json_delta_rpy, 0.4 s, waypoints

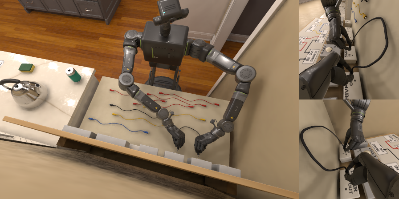R 650 222 65, 73 18 -65, 15 90 42, 2, tips 14 34 124, 16 59 125, 7 44 69, -10 41 60, -22 40 55. L 654 345 67, 77 -3 -64, -16 96 -24, 2, tips 14 -33 125, 16 -57 126, 6 -44 68, -10 -41 61, -22 -40 55. Base. Camera 786 109 1013, -39 -13 -91, -23 97 -4

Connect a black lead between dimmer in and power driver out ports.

{"right": {"position": {"x": 25.0, "y": 9.7, "z": -20.7}, "rotation": {"roll": 0.3, "pitch": -0.9, "yaw": 8.3}, "grip": 0.00, "thumb": {"thumb_x": 0.4, "thumb_y": 3.0, "thumb_z": -0.8}, "index": {"index_x": -0.1, "index_y": -2.7, "index_z": -0.8}, "middle": {"middle_x": -0.3, "middle_y": -0.1, "middle_z": 0.5}, "ring": {"ring_x": 0.0, "ring_y": 0.1, "ring_z": -0.2}, "little": {"little_x": 0.2, "little_y": 0.0, "little_z": 0.0}}, "left": {"position": {"x": 19.2, "y": 16.8, "z": -20.8}, "rotation": {"roll": -1.1, "pitch": -0.6, "yaw": -10.4}, "grip": 0.00, "thumb": {"thumb_x": 0.7, "thumb_y": -5.4, "thumb_z": -1.3}, "index": {"index_x": 0.7, "index_y": 4.9, "index_z": -1.4}, "middle": {"middle_x": -0.1, "middle_y": 0.1, "middle_z": 0.7}, "ring": {"ring_x": -0.1, "ring_y": 0.3, "ring_z": 0.3}, "little": {"little_x": 0.3, "little_y": 0.0, "little_z": -0.1}}, "base": {"forward": -0.1, "left": -0.1, "turn_left": 0.0}}
